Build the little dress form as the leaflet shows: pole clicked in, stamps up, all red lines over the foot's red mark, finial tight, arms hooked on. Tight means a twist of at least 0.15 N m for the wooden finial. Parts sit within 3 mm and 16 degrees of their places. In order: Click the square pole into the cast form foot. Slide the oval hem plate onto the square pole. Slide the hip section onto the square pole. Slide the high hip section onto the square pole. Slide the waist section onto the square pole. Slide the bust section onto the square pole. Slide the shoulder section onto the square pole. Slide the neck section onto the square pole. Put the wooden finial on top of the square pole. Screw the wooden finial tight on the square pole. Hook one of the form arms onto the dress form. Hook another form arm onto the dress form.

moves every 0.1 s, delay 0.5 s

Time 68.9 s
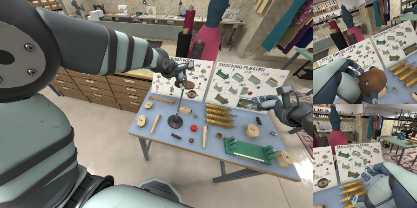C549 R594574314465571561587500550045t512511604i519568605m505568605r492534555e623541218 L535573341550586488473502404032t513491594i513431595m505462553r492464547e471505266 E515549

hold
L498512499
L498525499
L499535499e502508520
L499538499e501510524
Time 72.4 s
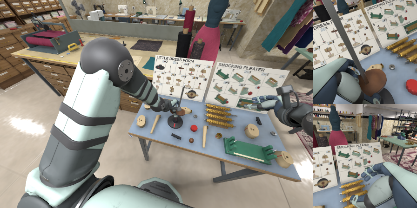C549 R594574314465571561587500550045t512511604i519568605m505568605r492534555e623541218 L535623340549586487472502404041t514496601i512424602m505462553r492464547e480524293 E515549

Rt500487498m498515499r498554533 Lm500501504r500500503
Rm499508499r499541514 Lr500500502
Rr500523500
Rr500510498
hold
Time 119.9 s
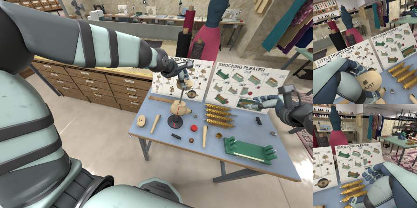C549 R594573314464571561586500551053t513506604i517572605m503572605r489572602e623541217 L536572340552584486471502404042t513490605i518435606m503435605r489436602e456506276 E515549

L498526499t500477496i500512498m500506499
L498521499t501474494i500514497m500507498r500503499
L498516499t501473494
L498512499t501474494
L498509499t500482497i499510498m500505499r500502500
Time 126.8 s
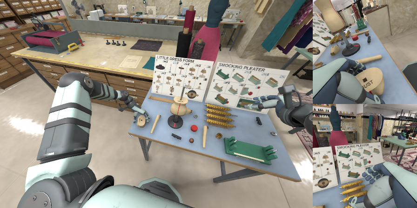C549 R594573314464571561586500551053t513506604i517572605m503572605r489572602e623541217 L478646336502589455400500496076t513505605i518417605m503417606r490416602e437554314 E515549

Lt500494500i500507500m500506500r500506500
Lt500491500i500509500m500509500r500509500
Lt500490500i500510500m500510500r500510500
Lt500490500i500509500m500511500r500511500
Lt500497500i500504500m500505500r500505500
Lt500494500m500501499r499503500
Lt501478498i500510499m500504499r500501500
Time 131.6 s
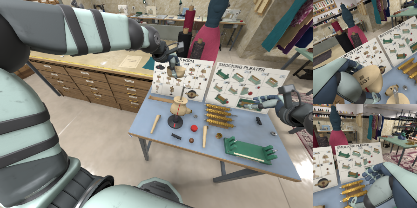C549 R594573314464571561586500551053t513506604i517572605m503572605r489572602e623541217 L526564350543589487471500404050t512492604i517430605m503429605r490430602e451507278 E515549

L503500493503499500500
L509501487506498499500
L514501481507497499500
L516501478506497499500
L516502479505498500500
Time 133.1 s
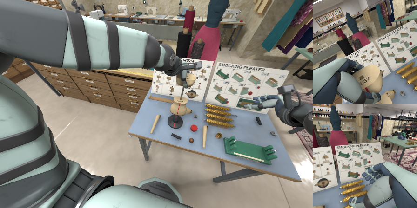C549 R594573314464571561586500550053t513506604i517572605m503572605r489572602e623541217 L536567339545589500476512404050t512492604i517430605m503429605r490430602e458504269 E515549

L498505500
L499505500
L499505499
L499505499
L498505499
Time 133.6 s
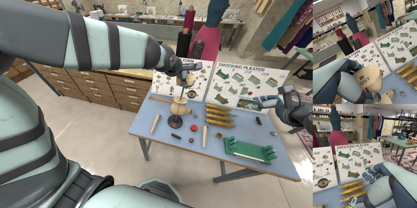C549 R594573314464571561586500551053t513506604i517572605m503572605r489572602e623541217 L536568339545589500475512404050t512492604i517430605m503429605r490430602e458504269 E515549

L498505499501501501500
L498505499
L499505499500500500500
hold
hold
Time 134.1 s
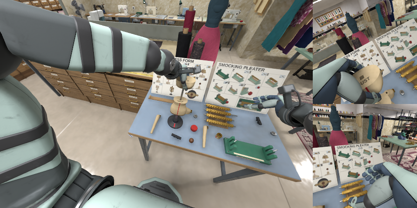C549 R594573314464571561586500551053t513506604i517572605m503572605r489572602e623541217 L536571340545589500475512404050t513492604i518430605m503430605r489430602e458504271 E515549

hold
L498511498
L498523498
L498532499
L499533499
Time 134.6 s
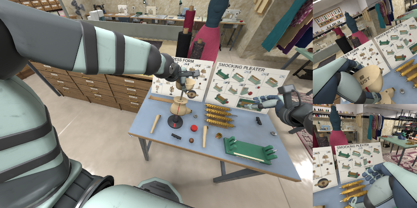C549 R594573314464571561586500551053t513506604i517572605m503572605r489572602e623541217 L536573340544590500475512404050t513492604i518430605m503430605r489430602e459505271 E515549

L499529498
L498522498
L498517498
L498513498
L498509499
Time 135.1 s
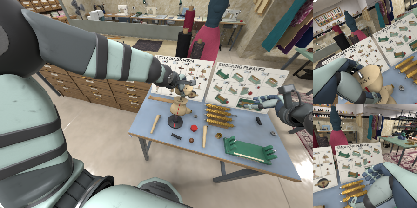C549 R594573314464571561586500551053t513506604i517572605m503572605r489572602e623541217 L536583340544590500475512404050t513492604i518430605m503429605r489430602e461506275 E515549

L498507499
hold
hold
Lt501478497r501503499
Lt500480497i499514498m500508498
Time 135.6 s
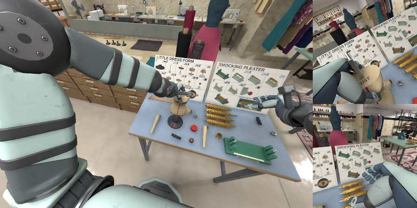C549 R594573314464571561586500551053t513506604i517572605m503572605r489572602e623541217 L536594339544590500475512404050t513492604i518430605m503429605r489430602e464509280 E515549

Lt500485498i499511499m500506499r501502500
Lt500494500i500503500m500502500r500501500
L499498498t501500500i500499500m500500501r499500500
Lm500499500r499499500
Lt501500500i500499500r500499500
Lt500501500m500499500r500499500
Lt500503500i500498500m500498500r500497500
L498499499t500505500i500496500m500496500r500495500
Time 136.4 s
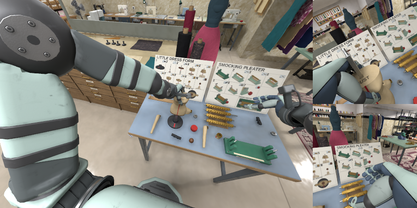C549 R594573314464571561586500551053t513506604i517572605m503572605r489572602e623541217 L536595339544590500475512404052t512493604i518428605m503428606r489430602e465510281 E515549

Lt500503500
Ri500501500 Li500499500m500499500r500498500
Rt499498500i501503500m500501500r500499500 Li500501500m500501500
Rt499493501i501508501m501505501r500487496 Li500502500r500501500
Rt500487500i502512500m501512501r501468482
Rt500486498i502511499m502515500r502465465 Lt500499500
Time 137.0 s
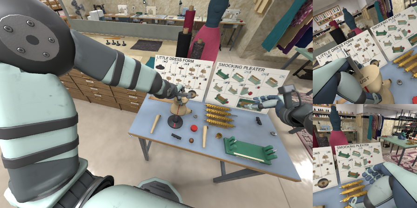C549 R594573314464571561586500551053t513506604i517572605m503572605r489572602e623541217 L536595339544590500475512404058t513495604i518425605m503425606r489426602e465510281 E515549

Ri501509498m502512499r502476462
Ri501505499r501492474
hold
Rm500501500r500500495
Rr500500497
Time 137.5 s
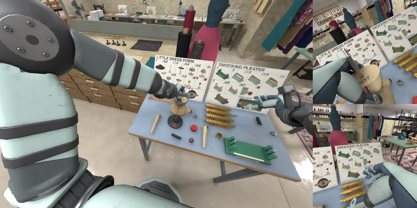C549 R594573314464571561586500551077t513494605i519584605m504583606r490541584e623541217 L536595339544590500475512404059t513497604i518425605m503425606r489425602e465510281 E515549

hold
hold
hold
hold
hold
hold
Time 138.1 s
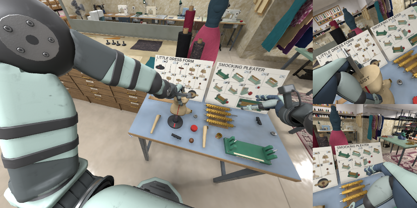C549 R594573314464571561586500551081t512490603i520589604m506590605r491533556e623541217 L536595339544590500475512404059t513496604i518425605m503425606r489425602e465510281 E515549

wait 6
R500500499499496499500t500509502i500497501m500496500 L493496501
R502502498498491499500t500510502i500494501m500493500e509521496 L486491503
R506506497498486499500t500509501i500491501m500490500 L478486504
R510510495498483498500t500505500i500495500m500494500e513538489 L475481503
R512513494498482497500i500496500m500495500e510535488 L480470500
R513514493498482496500t500503500i500499500 L488462496501500501500
R513515493498482496500t500511500i500495500m500493500r500500498 L494459499501499502500
R513515493498481496500t500499500i500498500m500499500r500501500 L497462503
R512514494499481495500t500497500 L497471505499500499500
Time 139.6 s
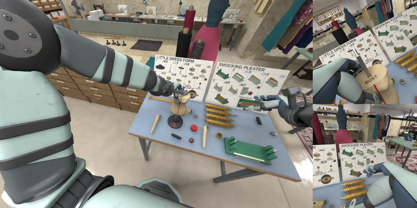C549 R596575313458572555580501560072t513499605i520582606m506583605r491533556e626548215 L531592340544590500475512404059t513496604i518425605m503425606r489425602e460509280 E515549

R510513495499482495500r500500501 L496480504499501498500
R508513495499482495500 L496489502
R506511494499482495500
R506510494500482494500
R505509494500482494500
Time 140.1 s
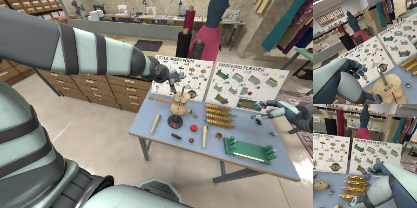C549 R603584310446577534553499585059t513505605i520577606m505576605r491534555e629564209 L525572342543590501475513404059t513496604i518425605m503425606r489425602e451504270 E515549

R503508495500482494500
R501506496500482494500
R499505497501482494500
R498504497501482494500
R498504497501482494500
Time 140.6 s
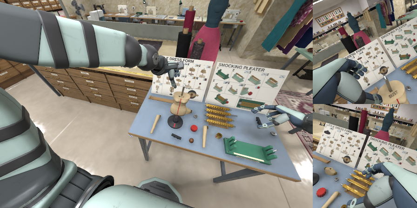C549 R607590307446582517525497597064t512501605i520577606m506578605r491534556e629566209 L525569342544590500475512404059t513496604i518425605m503425606r489425602e450504270 E515549

R498503497501482494500
R498504496502482494500
R498504496502482494500
R498503497502483494500
R498503497503483494500
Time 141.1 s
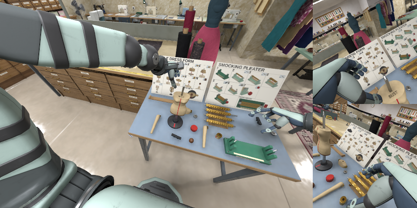C549 R609594305452588501492495600064t512501605i520577606m506578605r491534556e629561213 L525569342544590500475512404059t513496604i518425605m503425606r489425602e450504270 E515549

R499504496503482494500
R500504495503482494500
R500505495503482495500
R501505495503482495500
R504507495503482495500
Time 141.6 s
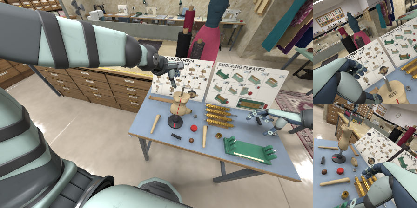C549 R609596303463592489460494592064t512501605i520577606m506578605r491534556e628555220 L525569342544590500475512404059t513496604i518425605m503425606r489425602e450504269 E515549

R505507495504483495500
R507509494504482495500
R510510493504482496500
R512513492504482496500
R514515492504482496500
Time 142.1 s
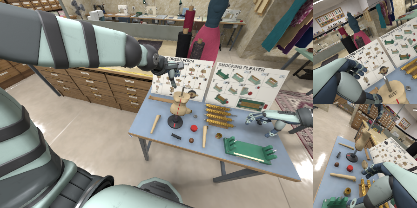C549 R610599300477596485430495571064t512501605i520577606m506578605r491534556e625547228 L525569342544590500475512404059t513496604i518425605m503425606r489425602e450504269 E515549

R516515492505482496500
R518516491505482497500
R520517490504482497500
R521517490504482497500
R521518491504481498500e492500518
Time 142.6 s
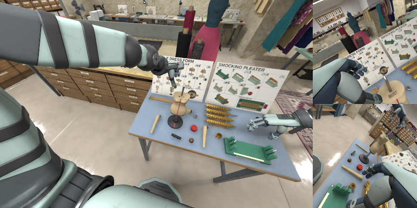C549 R616605297489599487411496545064t512501605i520577606m506578605r491534556e621542236 L525569342544590500475512404059t513496604i518425605m503425606r489425602e450504269 E515549

R520518491504482498500
R518514491504483498500
R515512493504484499500
R509507495504486499500
R504504497503490499500
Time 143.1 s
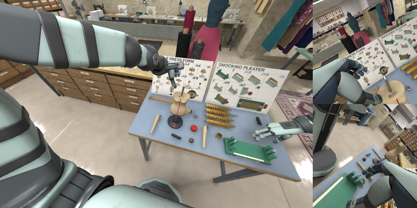C549 R626614294497600492401498516064t512501605i520577606m506578605r491534556e617541244 L525569342544590500475512404059t513496604i518425605m503425606r489425602e450504269 E515549

R500501498501495500500
hold
hold
hold
hold
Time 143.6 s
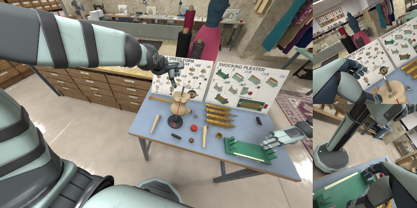C549 R636621291500600499401500484064t512501605i520577606m506578605r491534556e614542250 L525568342544590500475512404059t513496604i518425605m503425606r489425602e449504269 E515549

hold
B500498505
B499494513
B497490523
R500499499 B496486532
B496482542
B496478550
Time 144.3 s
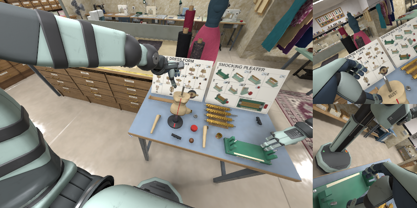C549 R636621290500600499402500482064t512501605i520577606m506578605r491534556e615543251 L525568342544590500475512404059t513496604i518425605m503425606r489425602e450504269 E515549

B495475558
B495472565
B495470571
B494468575
B494466579
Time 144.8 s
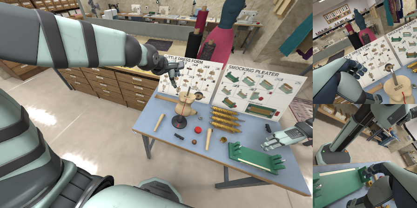C549 R636621291500600500402500482064t512501605i520577606m506578605r491534556e614543250 L525568342544590500475512404059t513496604i518425605m503425606r489425602e450504271 E515549

B494464582
B494463584
B494463585
B494464583
B494465582
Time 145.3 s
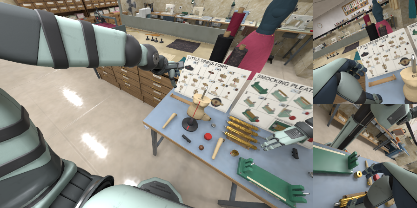C549 R636621291500600499402500482064t512501605i520577606m506578605r491534556e615543251 L525568342544590500475512404059t513496604i518425605m503425606r489425602e450504269 E515549

B494467578
B494468575
B494470569
B495473563
B496476556
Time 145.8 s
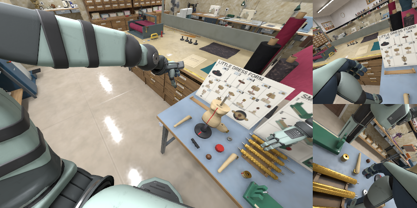C549 R636621291500600499402499482064t512501605i520577606m506578605r491534556e614543249 L525568342544590500475512404059t513496604i518425605m503425606r489425602e450504272 E515549

B496479548
B496483539
B497487530
B498492520
B499496510
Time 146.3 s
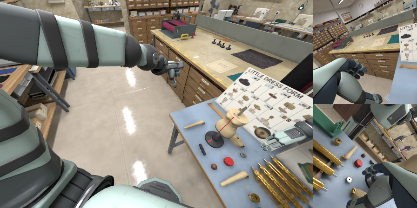C549 R636621291500600499402499482064t512501605i520577606m506578605r491534556e614543250 L525568342544590500475512404059t513496604i518425605m503425606r489425602e449504271 E515549

hold
hold
hold
hold
E497500
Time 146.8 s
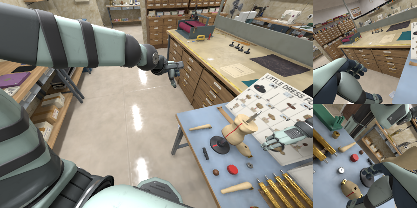C549 R636621291500600499402500482064t512501605i520577606m506578605r491534556e614543251 L524568342544590500475512404059t513496604i518425605m503425606r489425602e449504270 E515549

E481499
E453498
E418496
E386495
E364494
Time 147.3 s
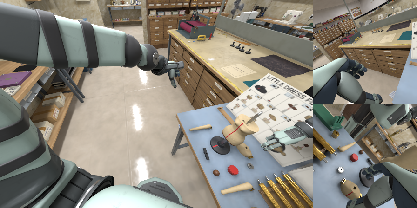C549 R636621291500600499402500482064t512501605i520577606m506578605r491534556e614543251 L525568342544590500475512404059t513496604i518425605m503425606r489425602e450504269 E515549

E356493
E362493
E382494
E413496
hold
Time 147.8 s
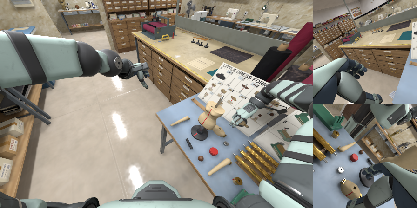C548 R606621332500600499414500449064t512501605i520577606m506578605r491534556e600543287 L484569342542590515509512401059t513496604i518425605m503425606r489425602e439504248 E495548

hold
hold
hold
hold
hold
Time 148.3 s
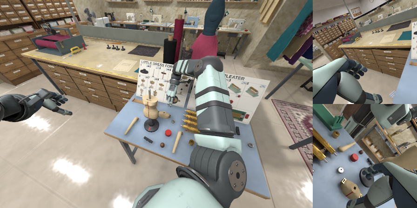C546 R524622372500600499461500408064t512501605i520577606m506578605r491534556e545544332 L419569307524590537566512426059t513496604i518425605m503425606r489425602e439505204 E459546

hold
R503507498
R506515498500501500500
R508522498
R509523499501501500500
R508520499501501500500
R506515498
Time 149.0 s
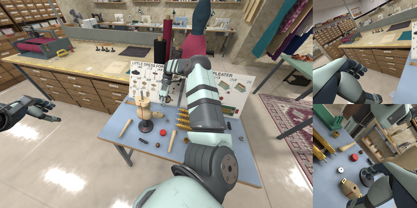C546 R517622372500600499466500406064t512501605i520577606m506578605r491534556e540544334 L416570302523590538570512430059t513496604i518425605m503425606r489425602e440505201 E456546

R503507498
hold
R500499498
hold
R498500498
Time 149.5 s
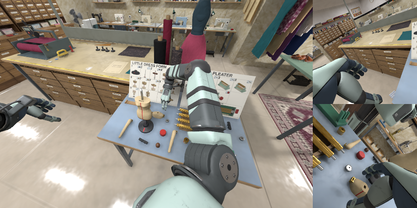C546 R520633372500600500464500407064t512501605i520577606m506578605r491534556e542550336 L416570302523590538570512430059t513496604i518425605m503425606r489425602e440505201 E456546

R489503494500498500500
R478506489501496501500
R471509485501495501500
R470511485500496500500
R477516488500497500500
R486521492
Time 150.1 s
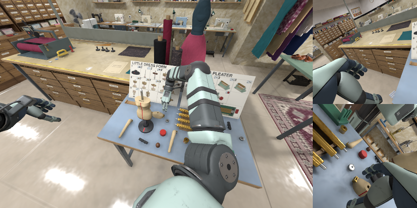C546 R520635372500600500464500407064t512501605i520577606m506578605r491534556e541550336 L416569302523590538570512430059t513496604i518425605m503425606r489425602e440505201 E456546

R494522496
R498519498
R500514499
R500510499
R500506498
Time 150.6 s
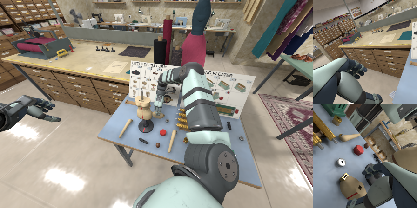C546 R508641367500600500471500404064t512501605i520577606m506578605r491534556e537552337 L416570302523590538570512430059t513496604i518425605m503425606r489425602e441505201 E456546

hold
hold
Ri500501500
Rt500501500i500499500m500498501
R501500499t500505500i500496500m500494501
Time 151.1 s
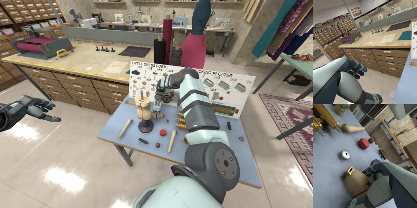C546 R506650366500600500471500404064t512501605i520577606m506578605r491534556e535558338 L416570302523590538570512430059t513496604i518425605m503425606r489425602e440505201 E456546

R501499499t500508500i500492500m500491500
Rt500511500i500490500m500488500
Rt500511500i500489500m500489500
Rt500503500i500498500m500499500r500500499
Rt500506499i499498499m500498499r500500498
R501500499t501509499m500497499r500500497
